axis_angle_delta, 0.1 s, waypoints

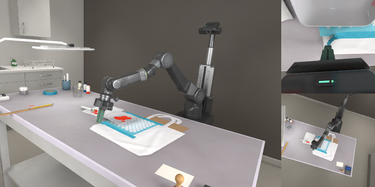R 759 -290 29, 34 0 -94, 0 100 0, 1. Camera 1458 490 450, -79 -57 -23, -59 80 7

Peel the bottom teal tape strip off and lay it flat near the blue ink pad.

position: -0.1 1.1 1.0; rotation: -1.00 -0.08 0.02 4.3; gripper: 0.0
